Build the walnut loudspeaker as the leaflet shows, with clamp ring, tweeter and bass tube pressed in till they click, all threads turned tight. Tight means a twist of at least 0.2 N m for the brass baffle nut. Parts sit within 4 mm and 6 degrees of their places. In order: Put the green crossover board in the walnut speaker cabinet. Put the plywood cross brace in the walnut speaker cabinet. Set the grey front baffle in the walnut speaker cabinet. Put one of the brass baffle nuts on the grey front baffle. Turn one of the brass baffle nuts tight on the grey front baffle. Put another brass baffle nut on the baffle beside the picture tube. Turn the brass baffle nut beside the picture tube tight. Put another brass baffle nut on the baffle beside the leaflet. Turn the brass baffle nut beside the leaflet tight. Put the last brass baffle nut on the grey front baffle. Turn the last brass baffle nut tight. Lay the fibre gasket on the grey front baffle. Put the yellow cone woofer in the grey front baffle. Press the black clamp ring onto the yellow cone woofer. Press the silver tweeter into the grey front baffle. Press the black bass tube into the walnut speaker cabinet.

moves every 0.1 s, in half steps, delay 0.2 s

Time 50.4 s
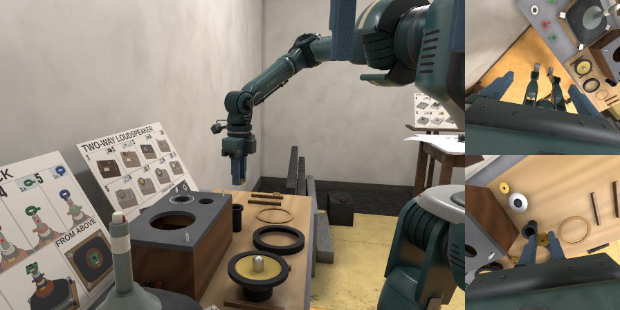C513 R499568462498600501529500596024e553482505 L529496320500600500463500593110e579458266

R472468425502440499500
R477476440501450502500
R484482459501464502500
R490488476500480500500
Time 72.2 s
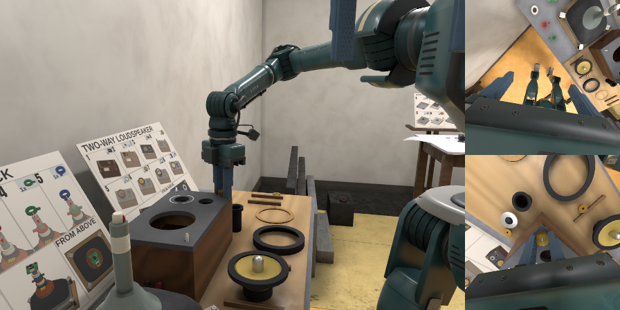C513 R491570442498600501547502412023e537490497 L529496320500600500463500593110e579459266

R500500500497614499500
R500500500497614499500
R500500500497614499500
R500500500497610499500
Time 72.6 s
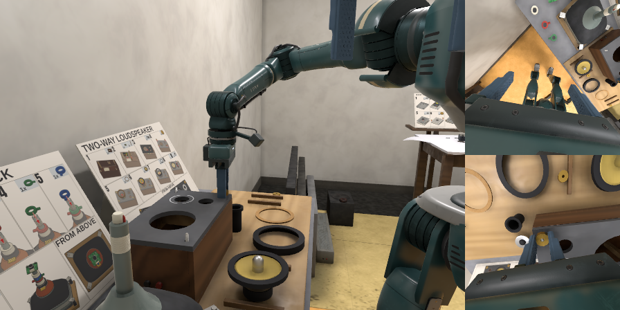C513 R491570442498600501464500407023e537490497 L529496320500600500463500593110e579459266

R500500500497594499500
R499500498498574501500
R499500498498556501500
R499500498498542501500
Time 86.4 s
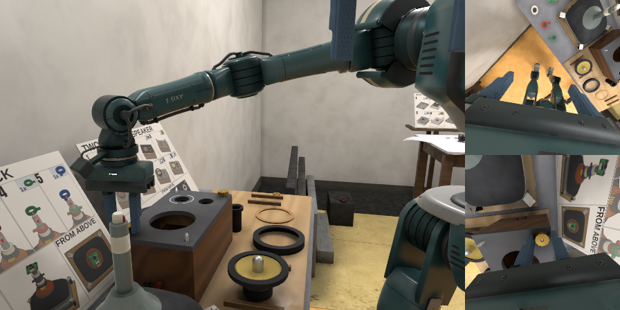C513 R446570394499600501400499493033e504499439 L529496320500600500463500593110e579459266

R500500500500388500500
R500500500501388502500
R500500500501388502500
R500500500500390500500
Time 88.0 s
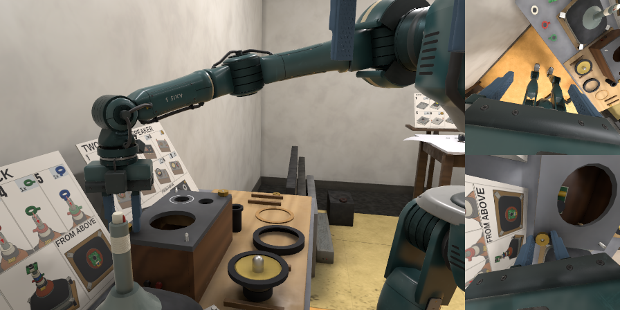C513 R446569394499600501595500532033e504498439 L529496320500600500463500593110e579459266

R500502500500388500500
R500500500500388500500
R500500500501414502467
R500500500501458502500
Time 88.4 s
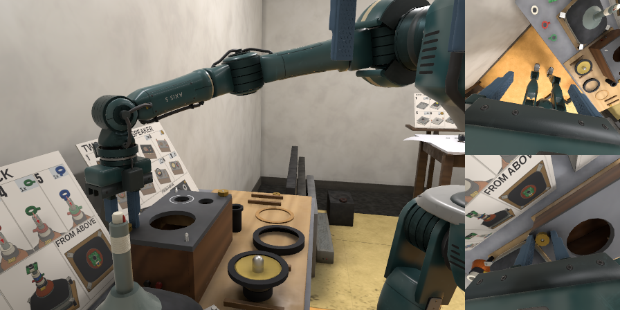C513 R446570394499600501538500592033e504497439 L529496320500600500463500593110e579459266

hold
hold
hold
hold
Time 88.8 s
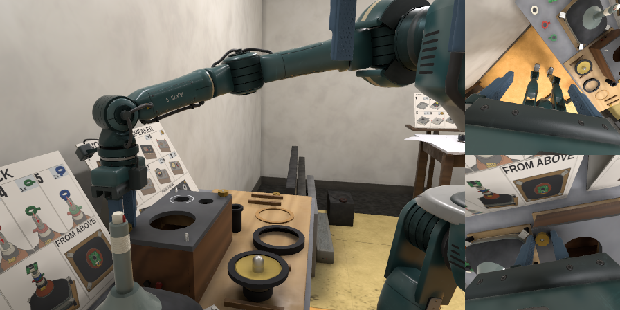C513 R446570394499600501521499598033e504497439 L529496320500600500463500593110e579459266

hold
hold
hold
hold
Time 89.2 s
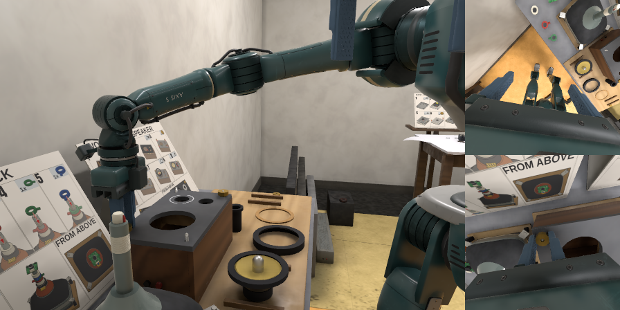C513 R446570394499600501521499598024e504497439 L529496320500600500463500593110e579459266

R500500500500526500500
R500500500499572498500
R500500500499602498500
R500500500500610500500
R500500500500612500500
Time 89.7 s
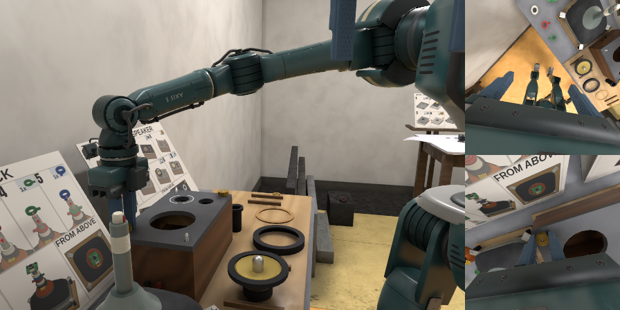C513 R446570394499600501554500584024e504498439 L529496320500600500463500593110e579459266

R500500500500610500500
R500500500500612500500
R500500500500612500500
R500500500498612501500
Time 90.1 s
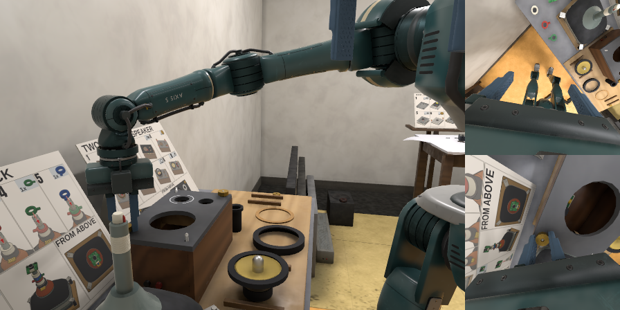C513 R446570394499600501599501516024e504498439 L529496320500600500463500593110e579459266

R500500500498612501500
R500500500500612500500
R500500500500612500500e496494497
R500500500500612500500
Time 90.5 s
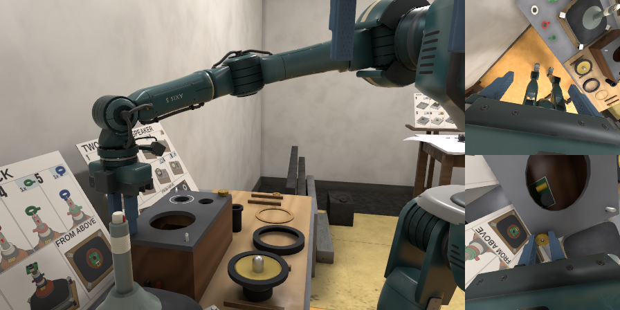C513 R446570394499600501570501429024e504498439 L529496320500600500463500593110e579459266

R500500500500612500500
R500500500500612500500
R500500500498612501500
R500500500498610501500
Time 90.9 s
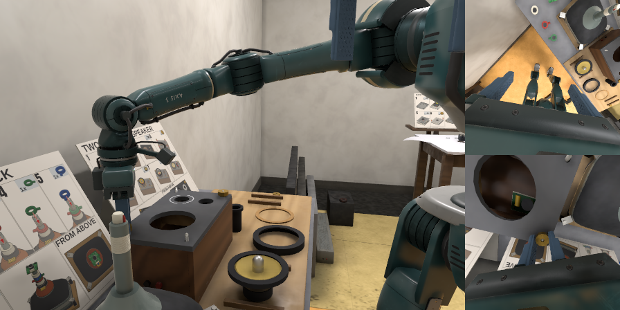C513 R446570394499600501502501400024e504498439 L529496320500600500463500593110e579459266

R500500500499612498500
R500500500499612498500
R500500500500612500500
R500500500500610500500
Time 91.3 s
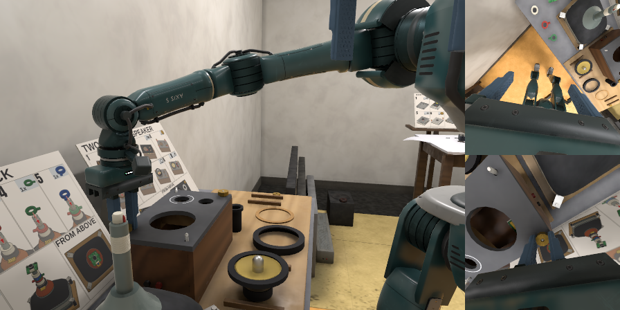C513 R446570394499600501420500440023e504498439 L529496320500600500463500593110e579459266

R500500500498612501500
R500500500498612501500
R500500500498612501500
R500500500498586501500
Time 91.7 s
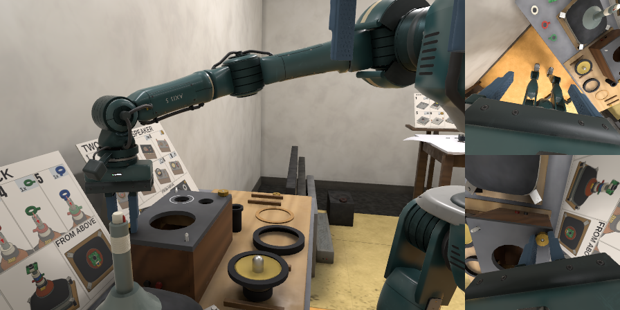C513 R446570394499600501401499510023e504499439 L529496320500600500463500593110e579459266

R500500500500542500500
hold
hold
R500500500500500500510
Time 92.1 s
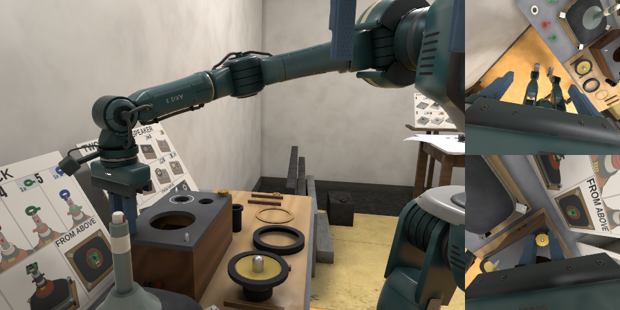C513 R446570394499600501418498557023e504499439 L529496320500600500463500593110e579459266

hold
hold
hold
R500500500500492500500
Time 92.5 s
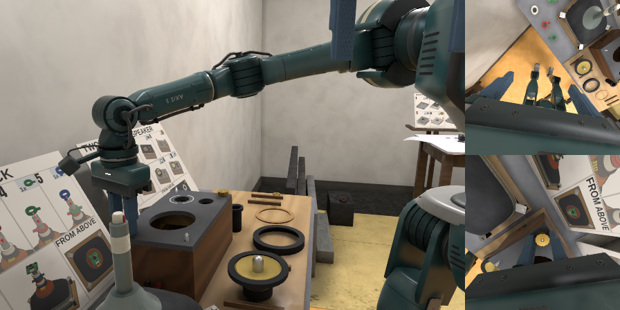C513 R446570394499600501418498557033e504499439 L529496320500600500463500593110e579459266

R500500500500452500500
R500500500500412500500
R498498501500394500500
R500500500500390500500
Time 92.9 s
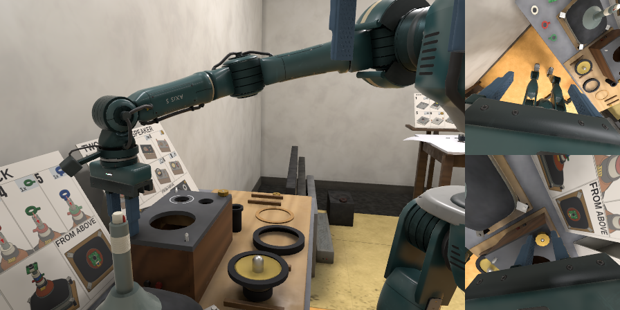C513 R446570394499600501403499525033e504499439 L529496320500600500463500593110e579459266

R500500500500388500500
R500500500500390500500
R500500500501390502500
R500500500501388502500
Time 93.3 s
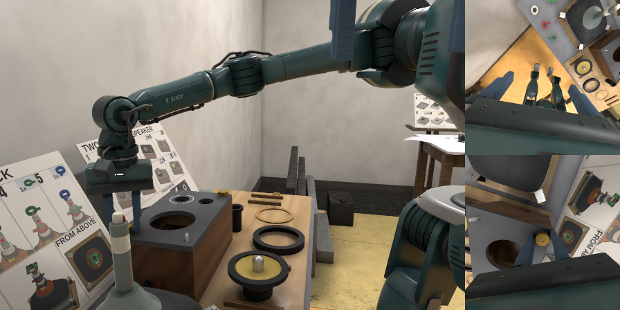C513 R446570394499600501411500453033e504499439 L529496320500600500463500593110e579459266

R500500500500390500500
R500500500502390499500
R500500500503390501500
R500500500500390500500
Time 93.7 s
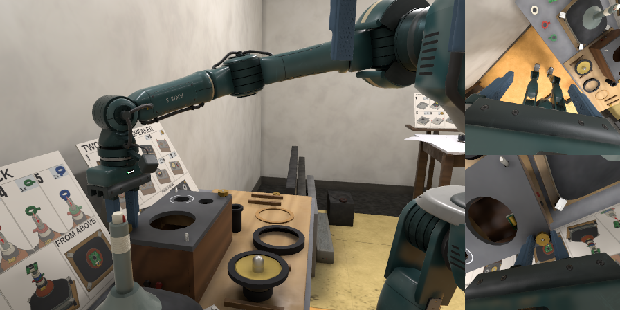C513 R446570394499600501476501403033e504498439 L529496320500600500463500593110e579459266

R500500500500388500500
R500500500500388500500
R498500501500390500500
R500500500500390500500
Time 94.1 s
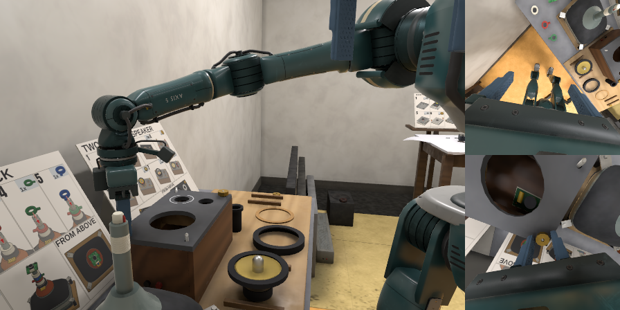C513 R446570394499600501557501418033e504498439 L529496320500600500463500593110e579459266

R500500500500390500500
R500500500500390500500
R500500500500388500500
R500500500500388500500
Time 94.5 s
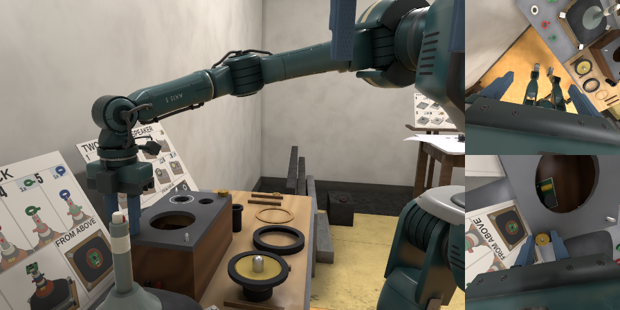C513 R446570394499600501599501487033e504498439 L529496320500600500463500593110e579459266

R500500500500388500500
R500500500500388500500
R500500500501390502500e497494499
R500500500501390502500
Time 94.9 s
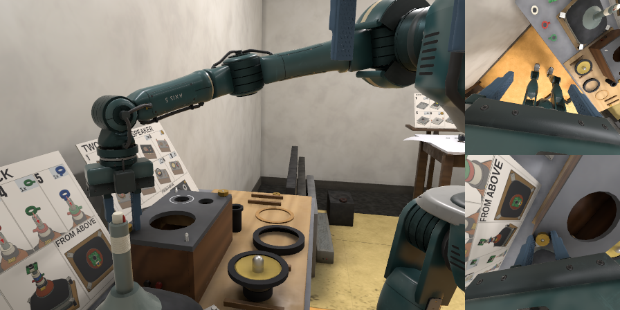C513 R446570394499600501567500574033e504498439 L529496320500600500463500593110e579459266

R500500500500388500500
R500500500500396500467
R500500500500436500500
R500500500502478499500
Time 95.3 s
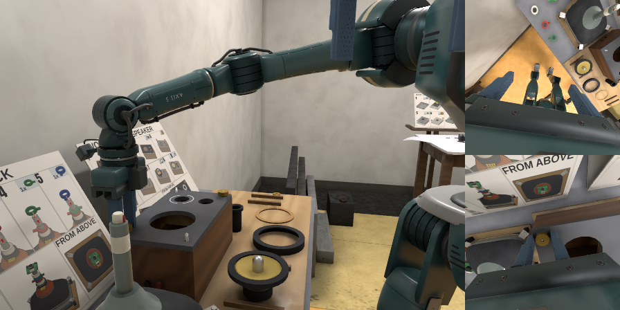C513 R446570394499600501501499600033e504497439 L529496320500600500463500593110e579459266

hold
R500500500500508500500
R500500500500548500500
R500500500500590500500
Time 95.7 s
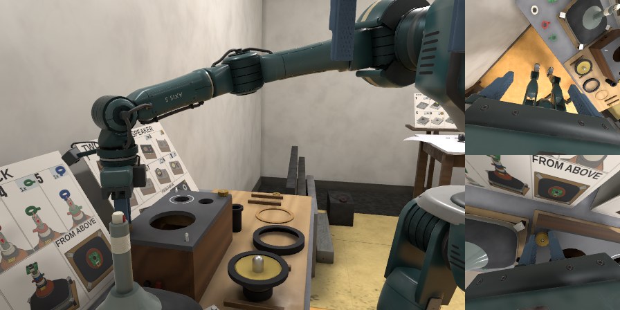C513 R446570394499600501484499599023e504497439 L529496320500600500463500593110e579459266

R500500500500608500500
R500500500500610500500
R500500500500610500500
R500500500500610500500
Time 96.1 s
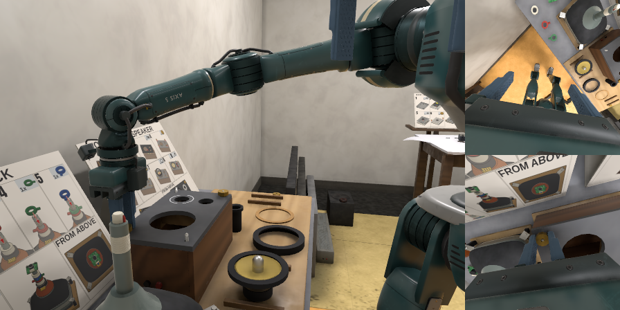C513 R446570394499600501547499588023e504498439 L529496320500600500463500593110e579459266

R500500500500610500500
R500500500498610501500
R500500500498612501500
R500500500498610501500
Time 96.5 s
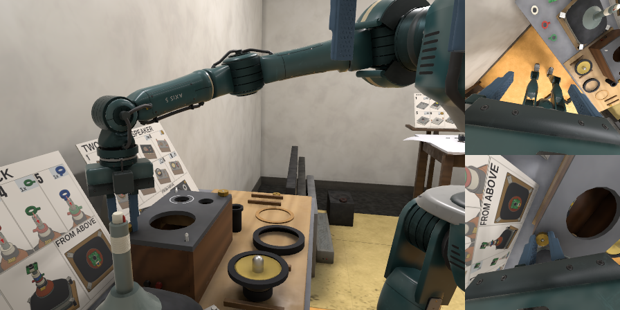C513 R446570394499600501597500524023e504498439 L529496320500600500463500593110e579459266

R500500500500610500500
R500500500500612500500
R500500500498610501500
R500500500498610501500e496494500
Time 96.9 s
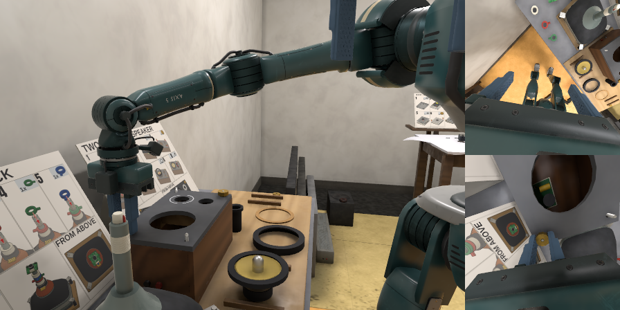C513 R446570394499600501576502435023e504498439 L529496320500600500463500593110e579459266

R500500500500612500500
R498500501500612500500
R498500501498612501500
R498500501498612501500
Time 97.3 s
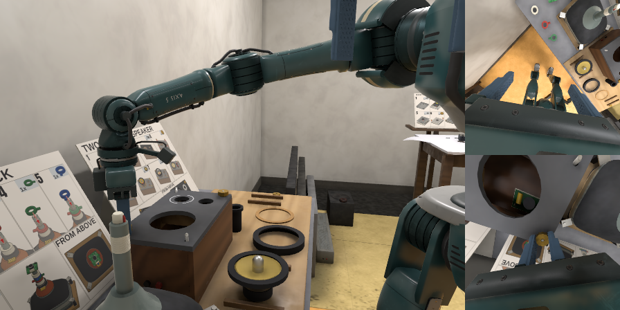C513 R446570394499600501512502401023e504498439 L530496320500600500463500593110e579459266

R498500501498610501500
R498500501498612501500
R498500501498612501500
R498500501498612501500
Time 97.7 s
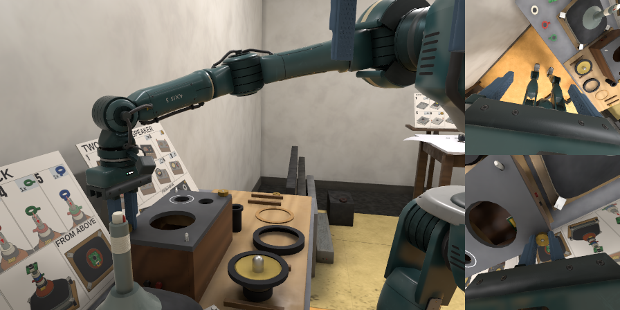C513 R446570394499600502434501425023e504498439 L529496320500600500463500593110e579459266

R498500501498610501500
R498500501498612501500
R498500501498612501500
R500500500498604501500
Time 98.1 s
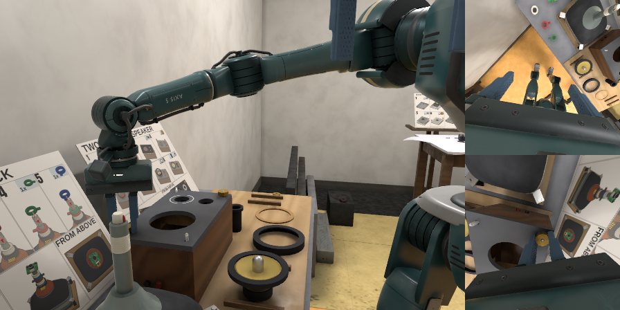C513 R446570394499600501401499510023e504499439 L529496320500600500463500593110e579459266

R500500500500564500500
R500500500500522500500
hold
hold
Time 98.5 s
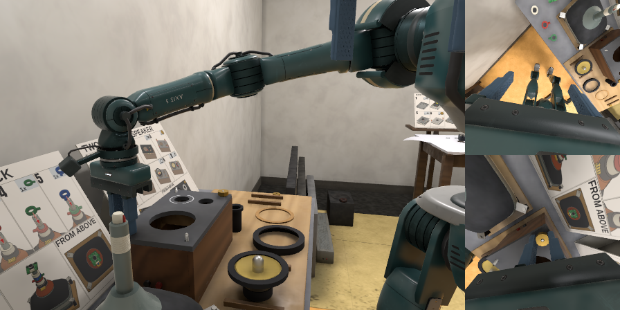C513 R446570394499600501418499557023e504499439 L529496320500600500463500593110e579459266

R500500500500500500510
hold
hold
R500500500
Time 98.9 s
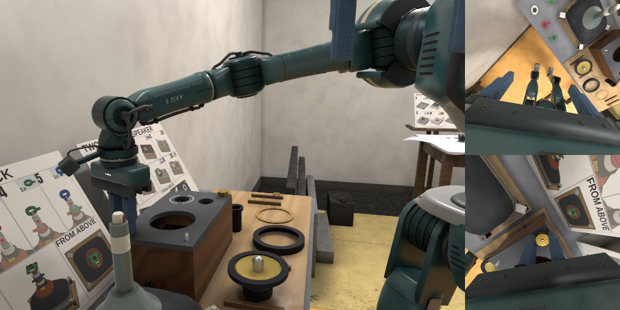C513 R446570394499600501418498557032e504499439 L529496320500600500463500593110e579459266

R500500500500492500500
R500500500500452500500
R500500500500408500500
R500500500500388500500
